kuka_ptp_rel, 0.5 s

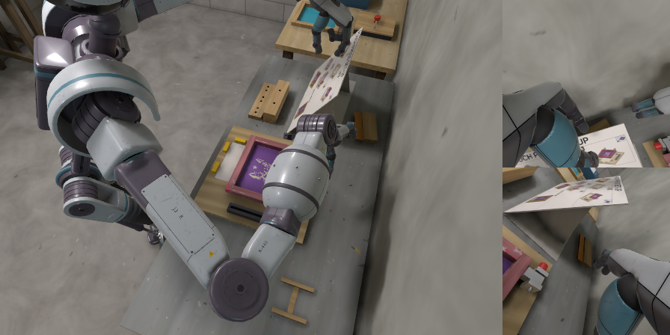R joints 70 69 -48 122 50 -62 5, 682 -343 146, 24 -32 -92, 79 61 -1, 119, tips 21 -39 134, 30 155 135, 6 155 136. L joints 111 25 -66 100 69 -82 41, 735 -90 374, -4 -7 -100, -85 53 0, 21, tips 21 -29 153, 22 -87 155, 8 -54 93. Torso joints 460. Base. Camera 184 -818 997, 21 53 -82, 93 -37 0

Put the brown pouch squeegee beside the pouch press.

R: PTP_REL {A1 4.95, A2 -10.57, A3 -3.91, A4 -18.56, A5 13.71, A6 6.68, A7 -25.45}
R: SET_thumb({thumb_x 0.0, thumb_y 0.0, thumb_z 1.0})
R: SET_index({index_x -0.1, index_y -1.7, index_z 2.0})
R: SET_middle({middle_x 0.0, middle_y -1.5, middle_z 1.8})
L: PTP_REL {A1 0.13, A2 -0.02, A3 0.06, A4 -0.01, A5 0.05, A6 -0.08, A7 0.00}
L: GRIP(21.0)
SET_torso({t1 -0.9})
